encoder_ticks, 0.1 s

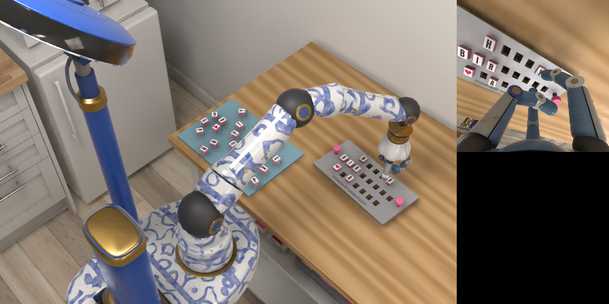R joints -3 60 -34 63 32 68 64, 634 -134 66, -3 3 -100, -7 -100 -3, 36, tips 0 29 102, 21 12 147, -21 13 147. Torso joints 581. Base. Camera -415 -717 1513, 40 50 -76, 75 -66 -5
2014,2728,1665,2769,2417,2820,2773,36,0,29,102,21,12,147,-21,13,147,581,0,0,2048

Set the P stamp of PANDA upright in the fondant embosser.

1965,2657,1676,2902,2393,2759,2686,36,0,28,102,21,13,147,-21,13,147,581,0,0,2048
